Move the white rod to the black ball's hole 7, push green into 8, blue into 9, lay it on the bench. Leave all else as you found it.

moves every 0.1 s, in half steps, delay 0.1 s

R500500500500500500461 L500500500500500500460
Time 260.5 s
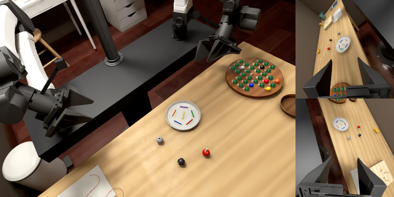C552 R437614329564577499519483403075 L523631383455557431461557572075

R515492494489482495500 L503504488493510487460
R535480484470456490500 L512512469481526467460
R562476477454424481500 L515520442467548445469
R586474469441396473500 L519526417454566427500
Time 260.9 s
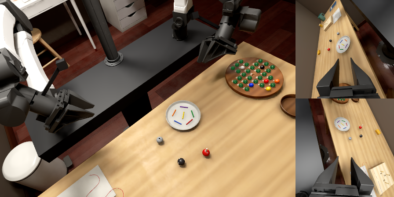C552 R440614329563577505531480407036 L522632381453557432471562573020

R601480466435380465500 L522528398443578415500
R604490469432372461500 L521530389438582411500
R600496472432374453500 L519530387437584413500
R596498475432376448500 L518530385437584413500
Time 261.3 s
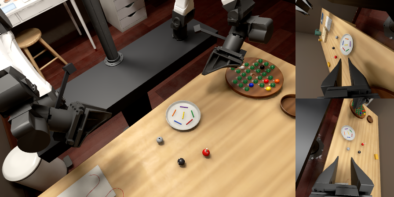C552 R452614326564574523567461437036 L523634368449557436515579559020

R593498475432382441500 L517530384435582414500
R594498476433386438500 L514530383432580416500
R592500480433390432500 L513530382430580417500
R590502484435392431500 L512530380428580418500
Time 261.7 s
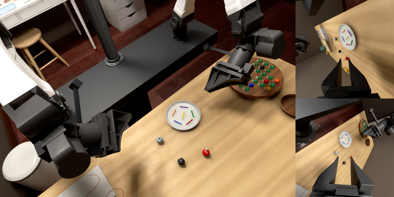C552 R466615321563568538575435492036 L524636351446557438560577519020

R587502487437394427500 L512530377427580420500
R587504487438398424500 L512530373424578419500
R582506487439402423500 L512530373422576420500
R582506487440404420500 L510528374422576420500
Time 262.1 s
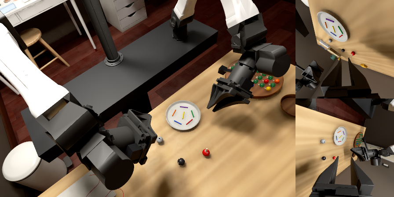C552 R480615318563561548543421544036 L524639334443556440581551471020

R581506488444412422500 L507526376424572426500
R578506488449420426500 L504522383431566432500
R567506491460438442500 L501520403445550448500
R551504492476460460500 L501518433465532466500
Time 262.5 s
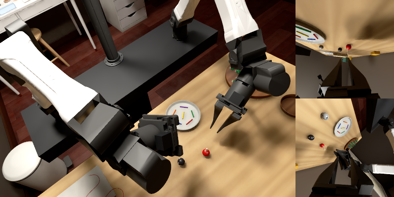C552 R494615315561554558488434574036 L523642316440554441573506432020

R532504497489478478500 L501516460
L504514478492508489500
R510502503
hold
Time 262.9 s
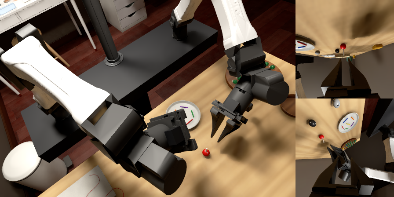C552 R497616314561552559477441577036 L523643312440554441568496427020

hold
L499512486499500498500
L495514479499496498500
L486520471498496501500
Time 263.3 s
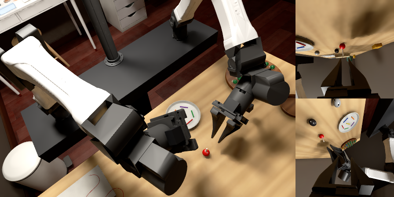C552 R497615314561552559476441577036 L523643312440554441568495427020

L475526462
L467532457498496501500
L463536460
L468532466500498500500
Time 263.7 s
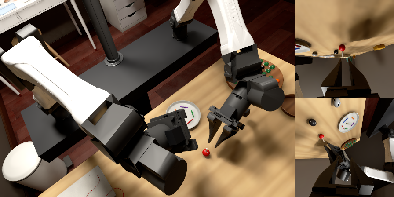C552 R497615314561552559476441577036 L519646309440553440569496427020

L478526476502498499500
L490518483
L497512485
hold
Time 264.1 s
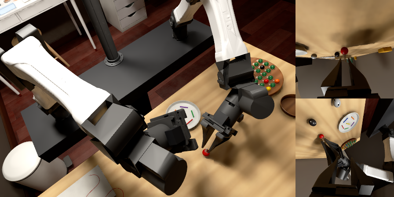C552 R497615314561552559476441577036 L515649307439553441568498427020

hold
L501510487499498498480
hold
hold
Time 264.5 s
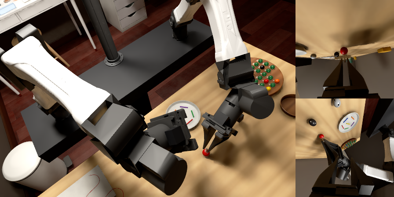C552 R497615314561552559476441577036 L516648307439553441569497427003

hold
L500510490
R511508505503498500500 L496490498504498502500
R517514503501502502500 L491458509510496507500
R524522505 L484424529525490521500
R528528512500504503500 L475392548543482538500
